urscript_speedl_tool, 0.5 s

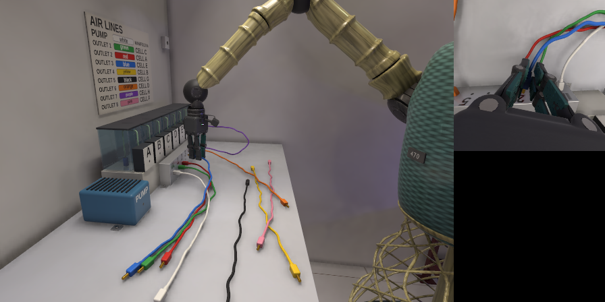R -110 290 917, 0 100 0, -49 0 -87, 13. Base. Camera 379, 0 29 96, 100 -1 0

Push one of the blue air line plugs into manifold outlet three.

speedl(in_tool([-0.059, -0.121, 0.045, -0.01, 0.00, -0.64]), a=5)
rq_move(255)
set_base([0.000, 0.000, 0.000])
